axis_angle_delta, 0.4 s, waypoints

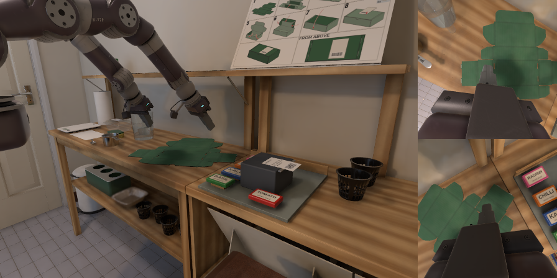R 708 -171 932, 53 -19 -83, -32 -95 1, 0. L 593 70 937, 55 17 -82, 29 -96 0, 0. Base. Camera 10 -759 1134, 73 63 -27, 64 -76 -3

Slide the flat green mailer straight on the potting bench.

right position: 0.0 0.0 -6.6; rotation: 0.48 -0.88 0.00 0.1
left position: 0.0 0.0 -6.5; rotation: 0.22 -0.86 -0.46 0.1
base: 0.0 0.0 0.0
